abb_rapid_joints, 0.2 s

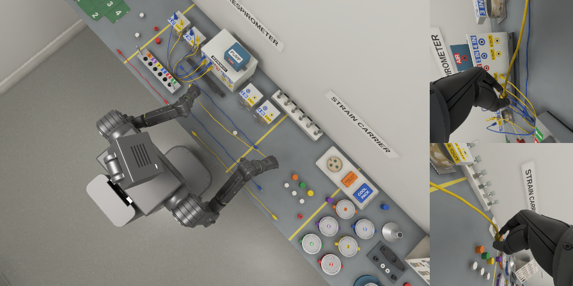R joints -5 16 1 121 -16 -68 2, 475 -346 182, 17 -50 -85, 97 -4 22, 3, tips 12 28 104, 13 52 106, 5 37 55, -9 35 50, -18 34 45. L joints -5 17 -22 113 -32 -69 -7, 455 253 116, 20 72 -66, -94 32 7, 4, tips 13 -28 105, 13 -50 106, 6 -38 55, -9 -35 49, -18 -34 45. Torso joints 859. Base. Camera 219 -192 1428, 9 10 -99, 73 -68 0
T_ROB_R: MoveAbsJ [-5.2,15.6,1.0,120.6,-16.5,-67.9,2.3], vmax, fine, tool0;
T_ROB_R: g_MoveTo 3.3;
T_ROB_R: Set_thumb [12.4,28.3,104.4];
T_ROB_R: Set_index [13.3,51.6,105.7];
T_ROB_R: Set_middle [5.4,36.6,55.0];
T_ROB_R: Set_ring [-8.8,35.1,49.6];
T_ROB_R: Set_little [-18.0,34.1,45.0];
T_ROB_L: MoveAbsJ [-5.5,17.2,-21.7,113.1,-31.6,-69.0,-6.6], vmax, fine, tool0;
T_ROB_L: g_MoveTo 3.6;
T_ROB_L: Set_thumb [12.6,-27.7,104.6];
T_ROB_L: Set_index [12.9,-50.3,106.4];
T_ROB_L: Set_middle [5.7,-37.6,55.5];
T_ROB_L: Set_ring [-8.8,-35.2,49.4];
T_ROB_L: Set_little [-18.3,-34.5,44.6];
Set_torso [858.9];
Set_base [0.0,0.0,0.0];

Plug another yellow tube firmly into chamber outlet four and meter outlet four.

T_ROB_R: MoveAbsJ [4.8,11.9,1.4,117.0,-10.0,-69.3,4.6], vmax, fine, tool0;
T_ROB_R: g_MoveTo 0.0;
T_ROB_R: Set_thumb [12.5,33.7,103.1];
T_ROB_R: Set_index [14.0,46.1,104.3];
T_ROB_R: Set_middle [5.4,36.7,55.2];
T_ROB_R: Set_ring [-8.9,35.1,49.0];
T_ROB_R: Set_little [-17.5,34.1,45.1];
T_ROB_L: MoveAbsJ [1.3,21.6,-22.4,112.7,-18.2,-68.7,-17.5], vmax, fine, tool0;
T_ROB_L: g_MoveTo 0.0;
T_ROB_L: Set_thumb [12.6,-35.9,102.1];
T_ROB_L: Set_index [14.0,-42.8,104.3];
T_ROB_L: Set_middle [5.7,-37.6,55.1];
T_ROB_L: Set_ring [-8.9,-35.2,49.5];
T_ROB_L: Set_little [-17.3,-34.6,44.0];
